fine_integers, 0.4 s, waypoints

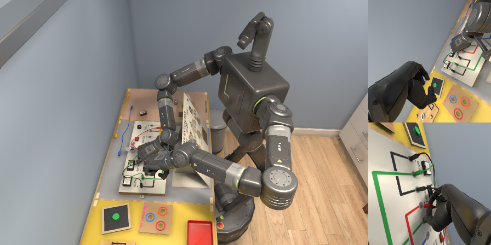R 493 -52 44, 16 -42 -89, 97 25 6, 1, tips 17 35 106, 19 57 108, 7 45 63, -10 43 56, -22 42 51. L 486 196 250, 19 8 -98, -65 76 -7, 9, tips 18 -30 106, 18 -64 108, 6 -44 74, -10 -40 66, -21 -39 59. Base. Camera 599 761 1118, -26 -66 -70, -94 33 4
49289,-5162,4395,16864,21370,-3288,121,1680,3481,10572,1902,5679,10824,665,4525,6296,-1037,4294,5645,-2198,4191,5123,48641,19587,25020,-10252,27526,90,917,1776,-2976,10600,1757,-6435,10764,605,-4351,7439,-976,-4005,6600,-2142,-3896,5948,0,0,0

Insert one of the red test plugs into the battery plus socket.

48988,-4295,4253,16846,21397,-3302,0,1836,4274,10150,2045,4764,10306,665,4527,6288,-1044,4301,5612,-2155,4202,5138,48658,19625,24998,-10249,27521,103,934,1770,-2927,10626,1745,-6426,10764,597,-4353,7516,-983,-3974,6589,-2124,-3896,5952,-3,-17,6
